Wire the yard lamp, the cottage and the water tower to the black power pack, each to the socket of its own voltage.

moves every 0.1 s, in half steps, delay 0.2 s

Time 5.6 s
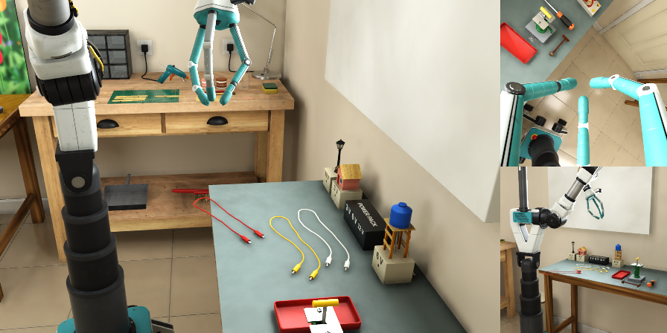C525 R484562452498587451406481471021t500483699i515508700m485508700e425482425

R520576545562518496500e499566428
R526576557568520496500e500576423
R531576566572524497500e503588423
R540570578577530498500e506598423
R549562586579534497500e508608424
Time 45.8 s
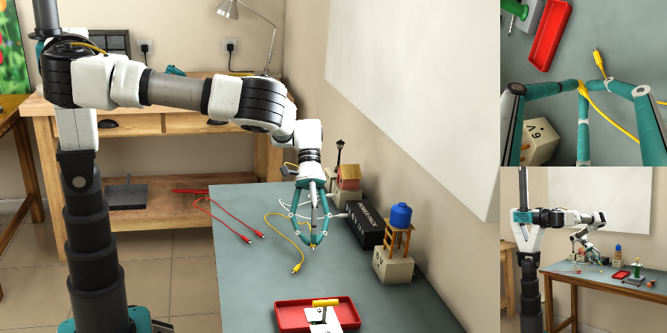C525 R540661495505570428495572569009t500485699i508504699m492504699e503566475

R495490614488452496500
R494494619488452496500
R496496620489454494500e490506595
R496498623489454494500
R499500622491452492500
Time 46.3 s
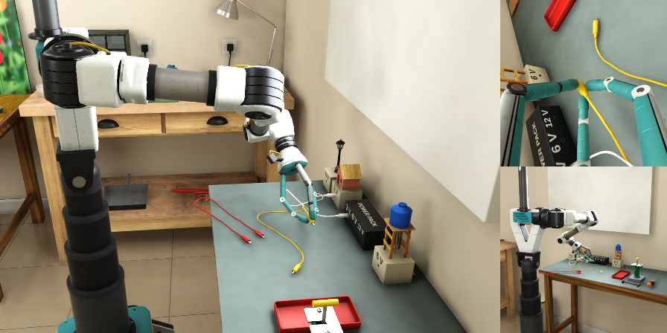C525 R541659519532563429474578557009t500486699i508504699m492504699e503567495

R499504622491452492500m504498498
R500506618491452492500
R501508617492454491500
R503510613492452491500i496498498
R504512609493452489500t500504499i495497498m506497498
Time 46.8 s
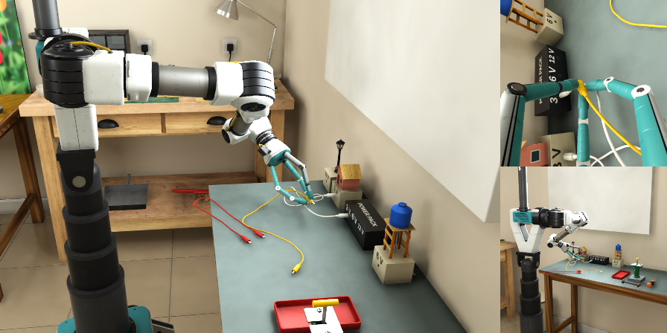C525 R542659546558555440461583540009t500486699i508504699m492504698e498569514

R507514603493452489500
R509514597496452489500e481522536
R511516591496452489500e485538519
R513518583496452489500e491552495
R513522573496452489500e494560482
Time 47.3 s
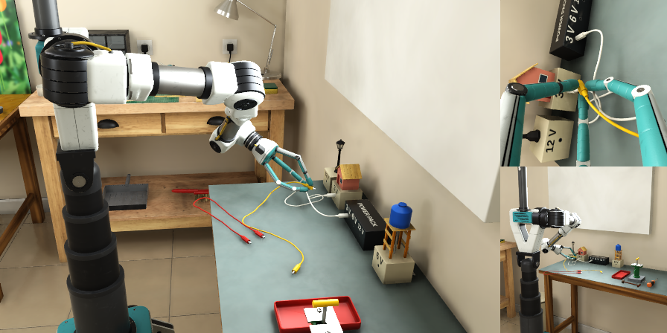C525 R545662570579548461457588521008t500486699i508504699m492504698e493574524

R518522561497452487500e500558469
R518524551499452486500e501558457
R521524538499452486500e506556445
R523524529500454487500e506552435
R520520516500462490500e508540439
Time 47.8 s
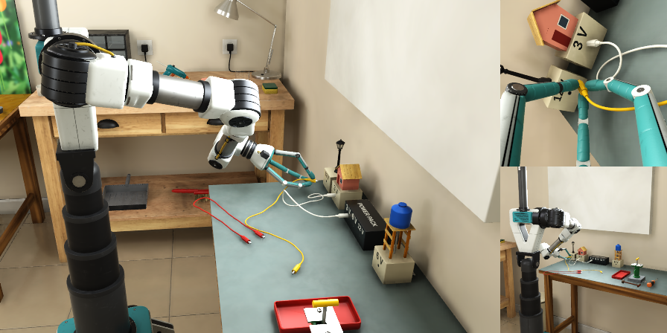C525 R550666586591540490460592504008t500486699i508504699m492504698e493586518

R515514507501470493500e507526449
R507506503
hold
hold
hold
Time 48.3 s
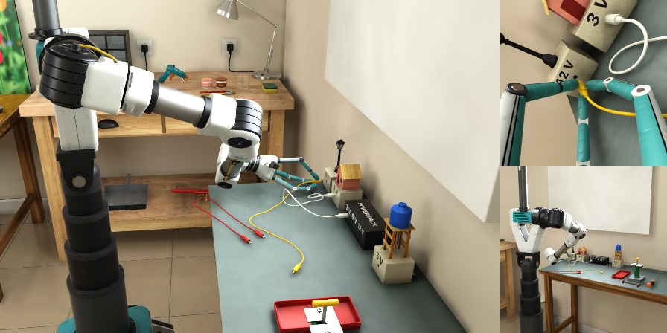C525 R554670590593535511465594496008t500486699i508504699m492504698e494591509

hold
R503500503501504496500e492516507
R507500503499508494500e485528509
R509502505e484532507
R510498503e490524500
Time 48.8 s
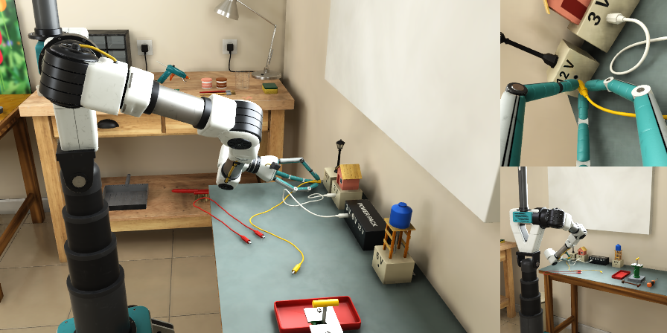C525 R555670590594533510467594497008t500486699i508504699m492504698e493593509

R512498502501502498500e493520492
R513496500e496516492
R507498501e497512495
Re498506496
R502498501
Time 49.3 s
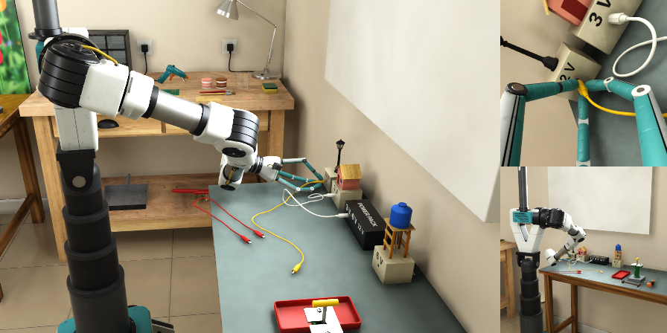C525 R557670591594532508468595498008t500486699i508504699m492504698e491597509

hold
hold
R503496503t500506498i491495497m509495497
R506496502t500514495i481489492m519489492e498510493
R512494502t500523490i470483484m530483484e495514491
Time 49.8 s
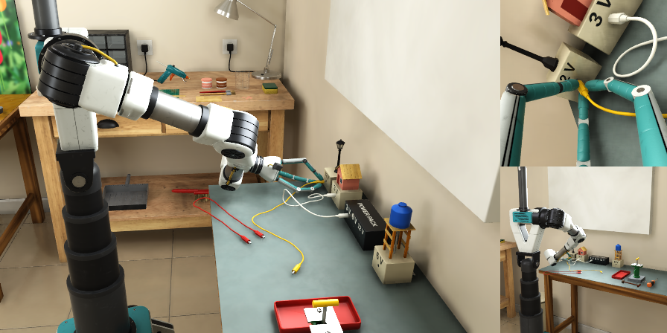C525 R557670591594532508468595498008t500486699i508504699m493504698e491598508

R516496500t500524490i469482483m531481483e494516488
R518496499i469481483e496510492
R521496499t500521492m530479483
R525496497i470480482
R525498497
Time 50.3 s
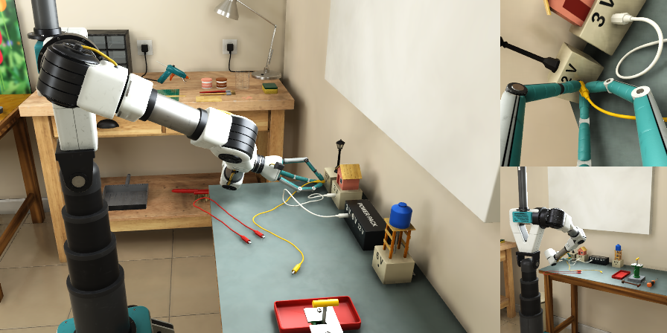C525 R559670591594532508468595498005t500489697i506505698m494505698e490600507

R525498497
R525500497t500522492i471481484m531481483
R525500495
R525502495
hold
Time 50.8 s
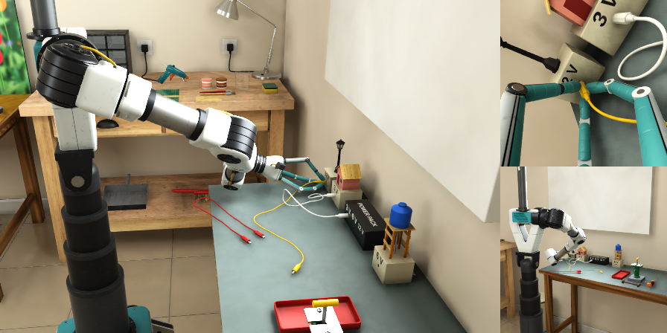C525 R559670591594532509468595498005t500490696i505506698m495506698e490601507

hold
R517500495
R511498493
R513498493
R519498492
R523498493
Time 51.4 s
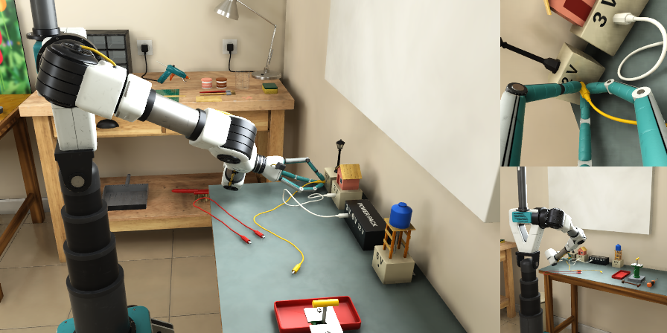C525 R559670591594532509468595498005t500490696i505507698m495506698e490601506

R526496493
R528496491
R528494491
hold
hold
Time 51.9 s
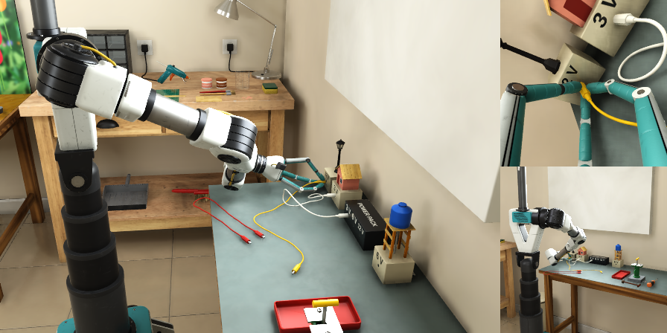C525 R560669591594532509468595498005t500490696i505507698m495507698e491600506

R521496494
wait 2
R515496494t500514495i478483488m523483488
R510498498t500510498i483486492m518486492
R503498500t500507499i487489494m514488494
R497498500t500505499i489491495m511490495
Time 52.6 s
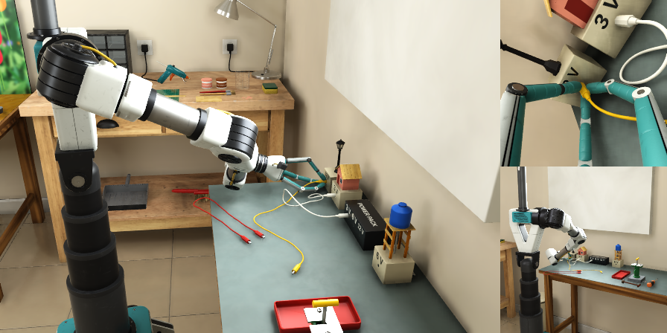C525 R560669591594533509468595498005t500490696i505507698m495506698e491600506

R494498501t500505499i491493496m509493496
R491498498t500504499i493494497m508494497
Rt500504499i494495497m507495497
R493498499t500504499i495496498m507496497
Rt500503499m507496497
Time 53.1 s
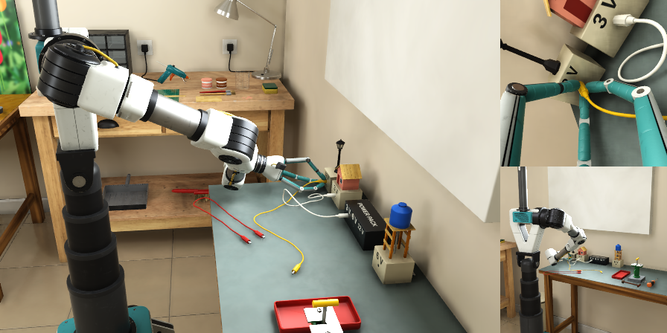C525 R560670591594532508468595498007t500488698i506506698m493505699e490601506

Ri496496498
Rm506496498
Rt500503500i497497499m504497499
R490496500t500501500i499499500m502499500
R487496500t500499500i500501500m500501500
R480496499i501501499m499501499
R472494500t500498499i502501499m499501499
R464488499t500497500i502501500m498501499
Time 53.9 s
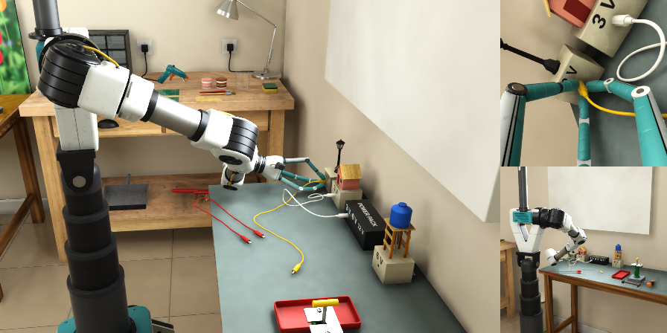C525 R559670590594532508468595498010t500486698i507506699m492506700e490601506

R462480500499502502500t500499500e504492498
R467474499498514506500t500500501i505502501m495502501e500492513
R476470498498526512500t500500501m495502501e495494529
R481468492500538516500t500499501i505501500e490500538
R481468482502544517500m498500500e488500537
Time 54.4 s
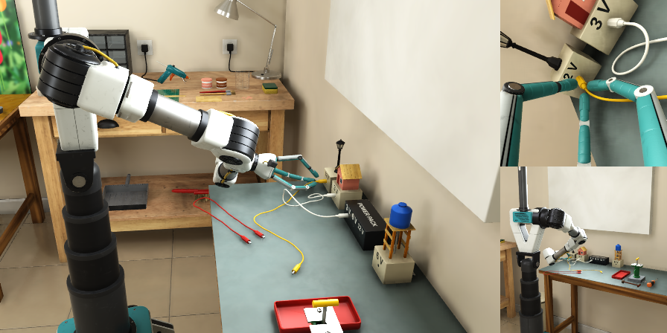C525 R552667590594534504466594498017t500484698i511508699m488508699e490600507

R481470469503546518500i501500500
R483470458503546518500
R485472449505544519500
R484474441506544518500
R484476431506546518500
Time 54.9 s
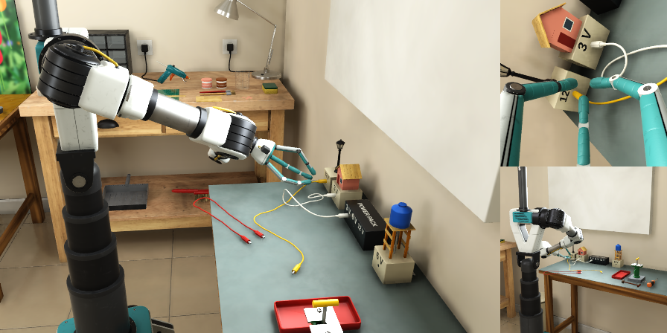C525 R548661582585546477456589513021t500483699i515509699m485508700e489600512

R484478425507546516500
R486478419510546516500e513494472
R486480412510546516500e532456464
R486480406511546514500e545424457
R487480402511546514500e547412451
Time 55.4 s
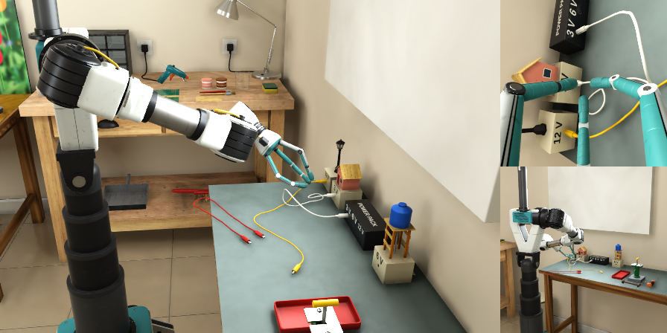C525 R544658565567559454452581534021t500483699i515509699m485508700e491599507

R487484399514546514500e540424437
R488486395514546514500e532438428
R489488393516546513500e529438423
R489488393517546511500e525432418
R489490393517546511500e522422415
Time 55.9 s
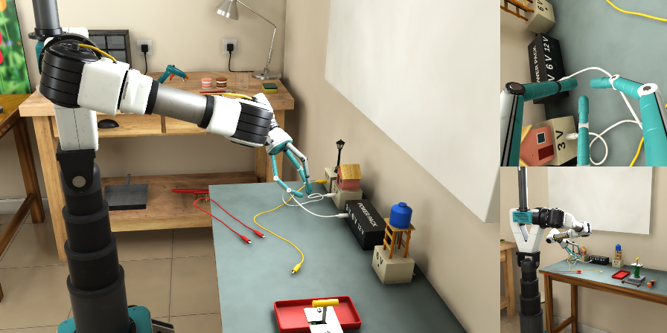C525 R540656542543570442459572556021t500483699i515509699m485508700e500583493

R488492395518546509500e515428412
R488494395517546508500e508430411
R488496397518546507500e502430412
R491498400519544505500e498430416
R492500406520544504500e491446410
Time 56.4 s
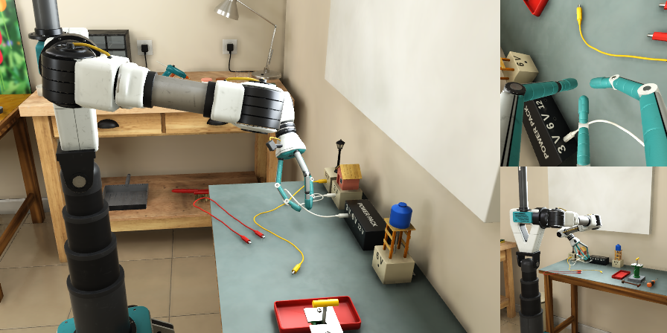C525 R537655519518579442477561576021t500483699i515509699m485508700e503567475

R492500408519546502500e483470404
R491502413519546502500e477492401
R492506421518546499500e473502406
R494506428520544498500e471504412
R493510438518544497500
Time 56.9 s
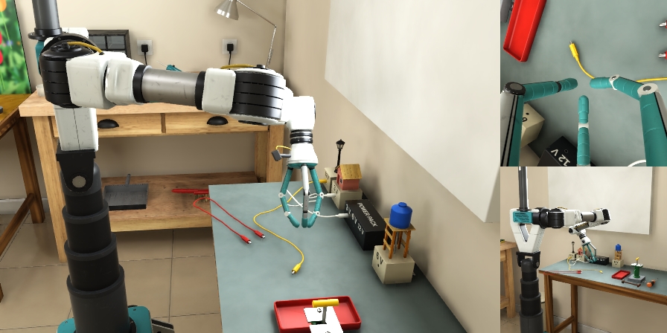C525 R534656500498587451503549587021t500483699i515509699m485508700e500560454

R494510447518544497500
R494514457518544494500
R496514466518544494500
R496512479513536493500e475518454
R499510489509528495500
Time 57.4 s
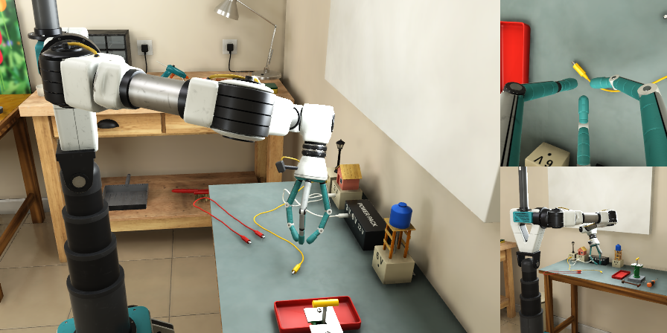C525 R533660488487593466534536587021t500483699i515509699m485508700e494562439

R497504497505516497500
hold
hold
hold
R499498502
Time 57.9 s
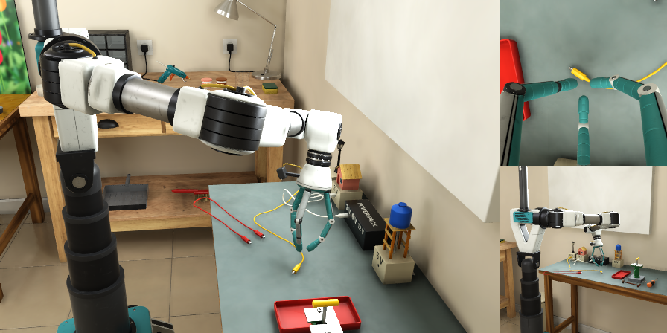C525 R533662487485595474548530582021t500483699i515509699m485508700e491564435

R497502497
R490522487
R482544478501500498500
R482552478
R487546484
R494532495
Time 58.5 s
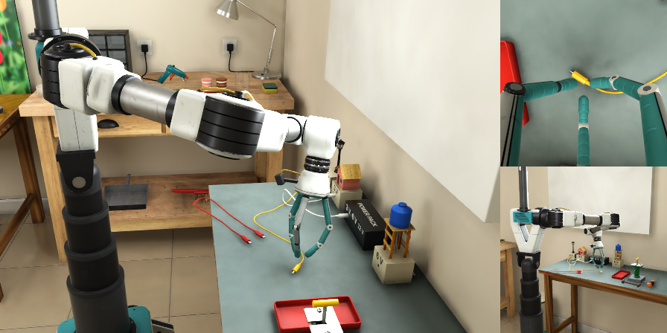C525 R531668484485596475548529583021t500483699i515509699m485508700e490566433

R495522496
R492512494
R489504488
R489502488t500499501
Rt500498501
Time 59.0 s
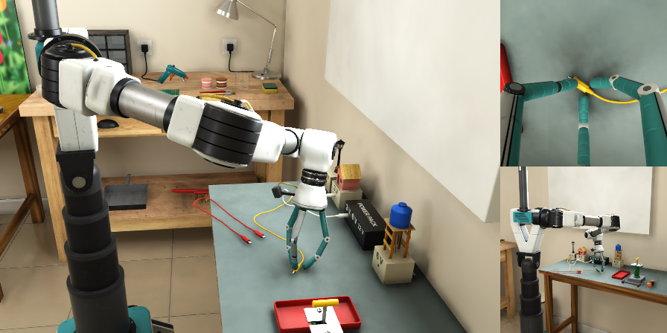C525 R530672482486596475548529583020t500484698i515509699m485508700e489568432

R495502496
Rt500498501
hold
Ri498499500m503499500
Rt500499500i496498500m504497500
R497500497499500502500m504497500
R497502497493500505500i496498500m504497500
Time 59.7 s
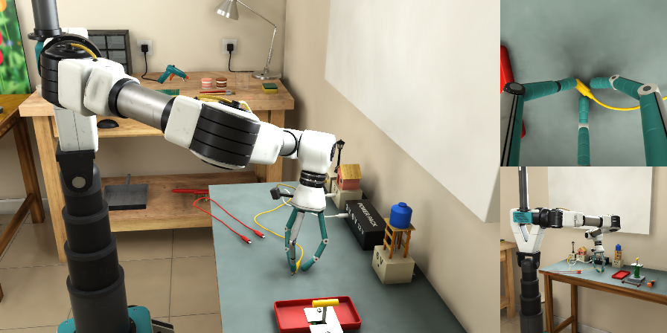C525 R529673481486596475548529583020t500482700i514508699m487508700e489568431

R497500500487500507500i496498500m505498500
R499500504480500512500i496497500m505498500
R499500507476500514500t500503499i497498498m504498498
R501500508475500515500t500508498i492495496m509495496
R501500508472500516500t500510497i488494495m512494494
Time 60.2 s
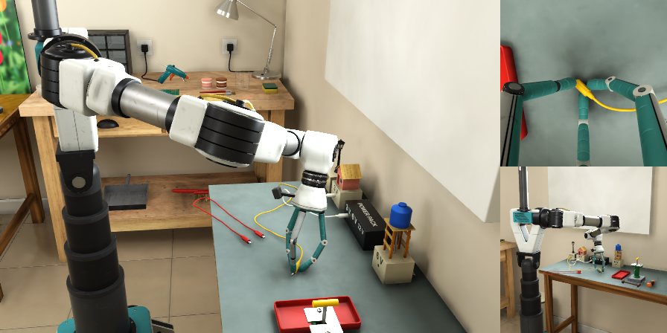C525 R529673480481593467547538580014t500481699i510505700m491505700e492569438

R501500508472498516500e533512583
R501500508473498514500t500506498
R502498507481500511500
Ri489496496
Rm510496496
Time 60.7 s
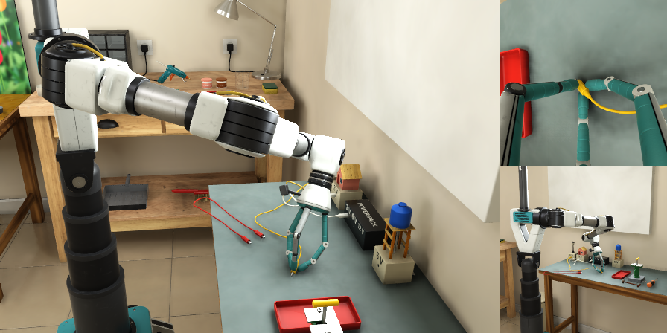C525 R529673481471582450541558571009t500485698i509504698m493503698e499572454

hold
hold
hold
hold
R496490502497490500500t500504498i492497497m508498497
R496482505496480502500t500504499m507498498
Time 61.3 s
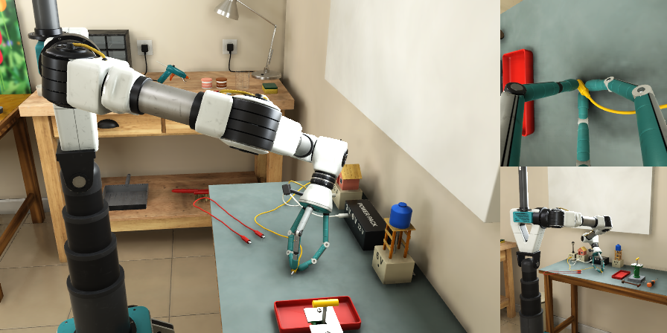C525 R529673481469580448540560569008t500486698i508504698m493503698e499572455

R497474507493468502500t500503499i493498498m507499498
R497470510492462504500t500502500i494498498
R499468514489456504500
R502470517487454503500m506498498
R504472521487454503500
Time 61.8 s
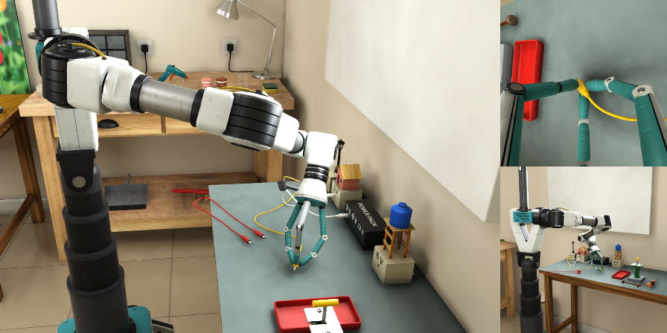C525 R530668481480577439523564573009t500485698i508505698m493505699e500570457

R505476519486454501500m505498498e508486525
R508478522486454501500
R510480523487454500500i495498498
R510484526487454500500t500502499
R511486524488454498500
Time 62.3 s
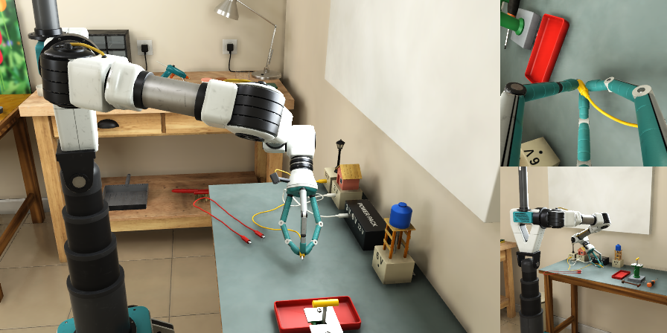C525 R533663485503570429497571570009t500485698i508505698m493505698e501567462

R513488526487452497500
R516490528488452496500
R516494528488452496500
R516496528489454494500m504498499e503490513
R519498528489454494500e503492513
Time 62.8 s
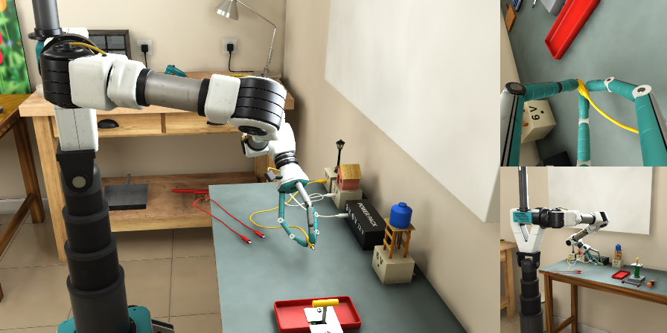C525 R539660490529564428476577559009t500485698i508505698m493505698e502566466

R519500528489454494500e503490513
R521504528491454492500i495499499m505498498
R523504526491454492500
R523506526492452491500
R522508523492452491500i496498498e495520475
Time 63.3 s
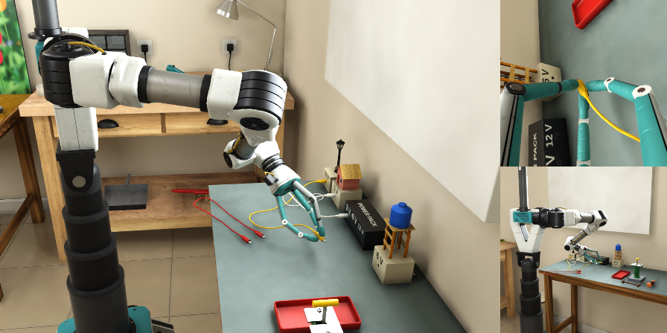C525 R545661497555556438462583542009t500485698i508505698m493504699e503564468

R524510522493452489500e488540457
R523512519493454489500e483554442
R525512517494454488500e478554438
R525514517494454488500i496498499e474550433
R526516516494452488500e471546430
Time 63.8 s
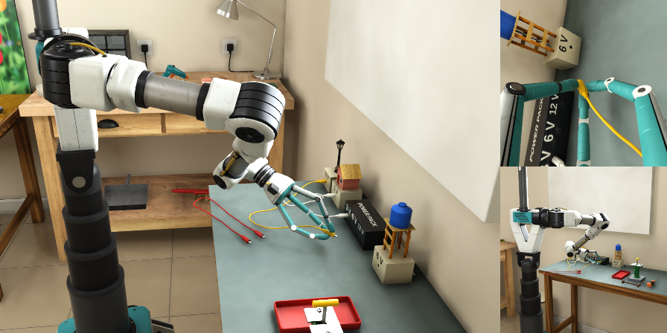C525 R552663503577549459457587523009t500485698i508505698m493504699e501571461

R527516514496452489500e467544427
R528518510497452487500e460542422
R528518507499452486500e458538422
R526520503499452486500e453536421
R526520503500452487500e450532421
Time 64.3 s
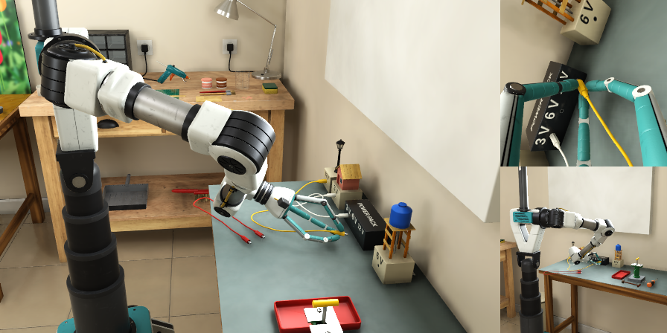C525 R559667507590541486459591506009t500485698i508505698m493504699e494581446

R520518501500460490500e458524438
R514512499501470493500e468518456
Ri496497499
R502500501500492497500
hold
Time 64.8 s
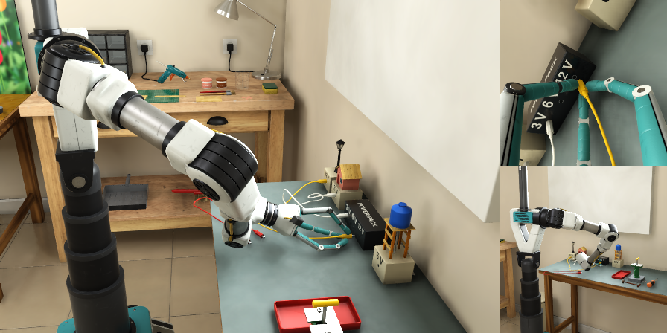C525 R564670509593535510465594496009t500485698i508505698m493504699e486586434

R499498502i496498498
Rm504498499
hold
R502496504502500501500
R506496505500500503500e493504492
